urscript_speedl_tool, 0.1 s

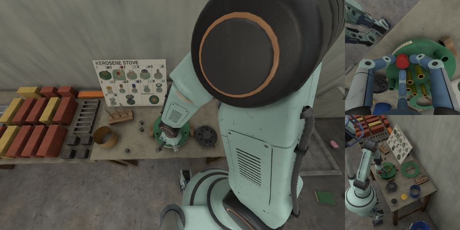R -4 658 186, 0 100 1, -36 -1 93, 36, tips 0 -26 146, 23 13 147, -23 13 146. Base. Head 0 62. Camera 746, 0 89 46, 100 0 0

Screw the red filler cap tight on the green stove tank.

speedl(in_tool([0.000, 0.000, 0.000, 0.00, 0.00, 0.00]), a=5)
rq_move(188)
set_thumb([0.000, 0.000, 0.000])
set_index([0.000, 0.000, 0.000])
set_middle([0.000, 0.000, 0.000])
set_base([0.000, 0.000, 0.00])
set_head([0.00, 0.00])
